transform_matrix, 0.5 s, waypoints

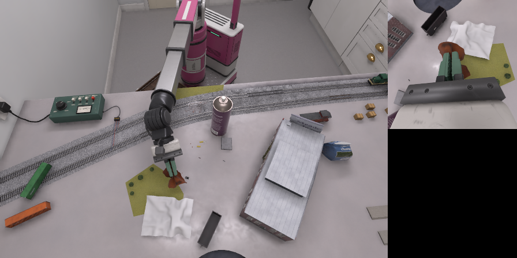R 882 728 135, 43 68 -59, 85 -53 0, 4. Camera 1014 952 832, -38 -34 -86, -64 76 -2
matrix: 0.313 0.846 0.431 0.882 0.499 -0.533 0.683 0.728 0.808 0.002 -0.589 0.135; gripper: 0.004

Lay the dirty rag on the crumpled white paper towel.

matrix: 0.307 0.840 0.448 0.977 0.481 -0.543 0.688 0.784 0.821 0.004 -0.571 0.093; gripper: 0.000
